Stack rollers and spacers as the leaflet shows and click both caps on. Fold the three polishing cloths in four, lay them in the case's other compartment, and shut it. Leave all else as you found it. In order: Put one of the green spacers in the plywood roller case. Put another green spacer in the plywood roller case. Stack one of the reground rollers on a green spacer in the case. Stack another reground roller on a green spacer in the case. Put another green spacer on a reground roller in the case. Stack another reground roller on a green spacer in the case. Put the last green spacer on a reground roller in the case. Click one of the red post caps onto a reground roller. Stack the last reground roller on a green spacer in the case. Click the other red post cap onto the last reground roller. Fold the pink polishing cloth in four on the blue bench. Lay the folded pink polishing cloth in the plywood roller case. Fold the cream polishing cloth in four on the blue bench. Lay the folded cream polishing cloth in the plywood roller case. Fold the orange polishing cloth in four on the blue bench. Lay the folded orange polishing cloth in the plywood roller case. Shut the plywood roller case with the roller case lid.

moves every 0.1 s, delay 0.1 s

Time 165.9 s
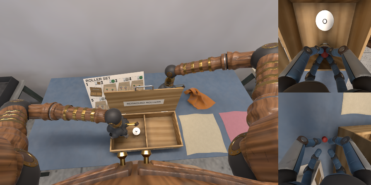C559 R550712356501597474433482428040t500471679i530500679m500530678r471500679e624582336 L468709299500600499575500434019t500519678i519501679m500480678r480500678e365625300

Lt498484491
L500504499t498484491
Lt498484491
L500500499t498484491
Lt498484491
L500500499t498484491
Lt498484491
Lt498484491
Lt498484491
Lt498484491
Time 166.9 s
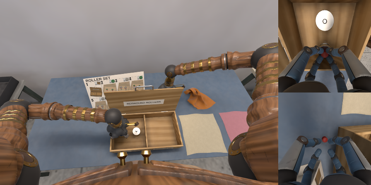C559 R550712356501597474433482428040t500471679i530500679m500530678r471500679e624582335 L468709299500600499575500434019t500520678i519501679m500480678r480500678e365625300

Lt498484491
Lt498484491
L500499499t498484491
Lt498484491
L500498499t498484491
Lt498484491
Lt498484491
L500497499t498484491
Lt498484491r528500482
L500500499t498484491
Lt498484491
Lt498484491
Lt498484491
Lt498484491
Lt498484491i474500483
Lt498489494i481500489m500516491r520500488
Lt500497498i494500497m500505498r506500497
Lt500501500i501500500m500499500r499500500
Lt500501500i501500500m500499500r499500500
Lt500502500i501500500m500498500r499500500
Li502500499m500498499r498500499
Lt500505499i506500499m500495499r496500499
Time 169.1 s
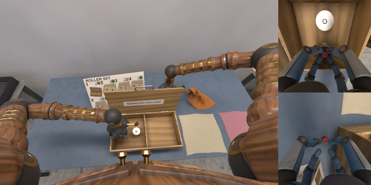C559 R550712356501597474433482428040t500471679i530500679m500530678r471500679e624582335 L468709299500600499575500434025t500522679i521501679m500478679r477500679e365625301

Lt500504500i507500500m500496500r495500500
Li505500501r497500501
hold
Li500499500
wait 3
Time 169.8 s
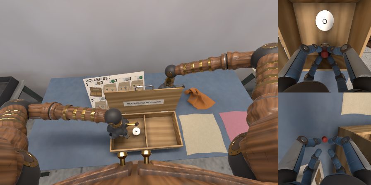C559 R550712356501597474433482428040t500471679i530500679m500530678r471500679e624582335 L468709299500600499575500434033t500527679i527500679m500474678r473500679e365625301

R500500499t500502500i498500500m500498500r502500500 L499494499
R500501498t500503499i495500498m500496499r505500498 L499488499
R500502498t500501500i498500500m500499500r501500500 L500483499501500500500
R499503498m500499500 L499479499
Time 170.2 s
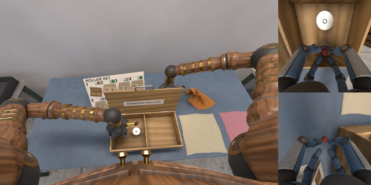C559 R550713356501597474433482428035t500473678i527500678m500528678r473500678e624583335 L468706299500600499575500434033t500527679i527500679m500474678r473500679e365624301

R499505497m500500501 L495476499e493492500
R499506496 L490475500500500499500
R499505496 L482481502
R499505497 L475489504
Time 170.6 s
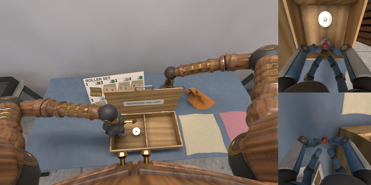C559 R550715355501597474433482428036t500472679i528500679m500528679r472500679e624584335 L465695299501600500575500434033t500527679i527500679m500474678r473500679e362620301

R499506497 L469494506e473475483
R500506497500499500500 L466496506e471475477
R500505497 L465496506e472473476
R500505497 L466497505e475472477
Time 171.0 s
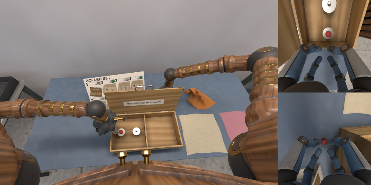C559 R550718354501597474434481428036t500472679i528500679m500528679r472500679e624586335 L451693302501600500575499434033t500527679i527500679m500474678r473500679e350609294

R500506497 L466498505e477472476
R500506497 L466498505e479473475
R501506497 L466499504
R501506497 L466499504
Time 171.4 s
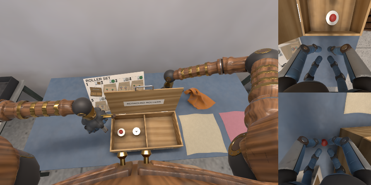C559 R550721353501597474434481428036t500472679i528500679m500528679r472500679e623588335 L436692305501600500575499434033t500527679i527500679m500474678r473500679e339596282

R500506497 L466499504
R500505498 L466500504
R500504498 L471500503e490482478
R501504498 L476499502e493486482
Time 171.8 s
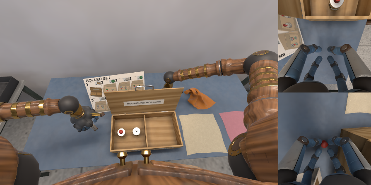C559 R550724353501597474434481428036t500472679i528500679m500528679r472500679e623590335 L421692308501600500575499434033t500527679i527500679m500474678r473500679e332584271

R501503498 L482499502
R500502499 L488500501
R500501499 L495500500
L499499499
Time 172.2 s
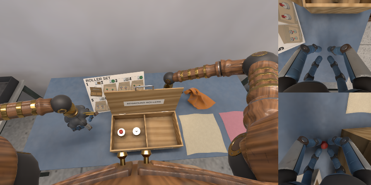C559 R550725352501597474434481428036t500472679i528500679m500528679r472500679e623591335 L414692309501600500575499434033t500527679i527500679m500474678r473500679e329579265

hold
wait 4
L502499500
hold
hold
